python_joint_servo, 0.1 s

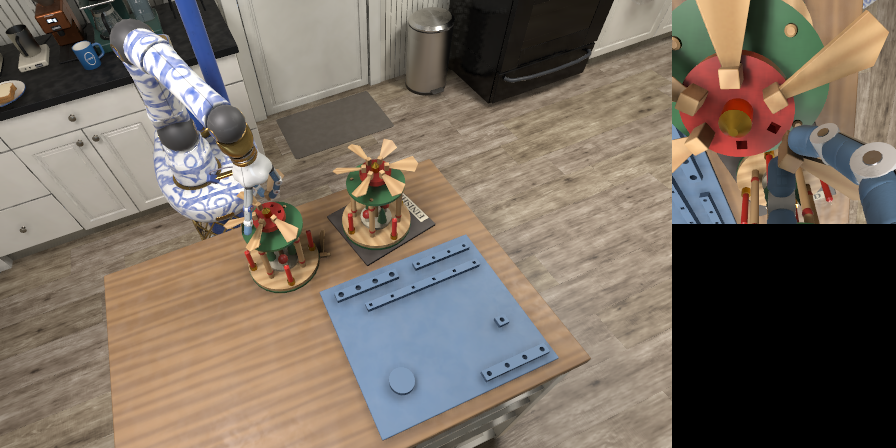R joints 2 11 25 97 4 74 -121, 430 172 263, -8 13 -99, -79 60 15, 78, tips 0 -115 124, 12 5 147, -11 5 147. Torso joints 571. Base. Camera 1168 136 1033, -59 16 -79, 37 93 -8
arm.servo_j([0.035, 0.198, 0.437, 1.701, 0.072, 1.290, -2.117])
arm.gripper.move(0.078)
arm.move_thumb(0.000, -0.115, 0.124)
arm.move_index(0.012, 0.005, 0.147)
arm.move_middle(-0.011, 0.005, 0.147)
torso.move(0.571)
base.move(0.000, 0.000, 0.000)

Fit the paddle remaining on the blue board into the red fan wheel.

arm.servo_j([0.035, 0.199, 0.437, 1.703, 0.072, 1.286, -2.117])
arm.gripper.move(0.063)
arm.move_thumb(0.000, -0.115, 0.125)
arm.move_index(0.004, 0.002, 0.143)
arm.move_middle(-0.002, 0.002, 0.144)
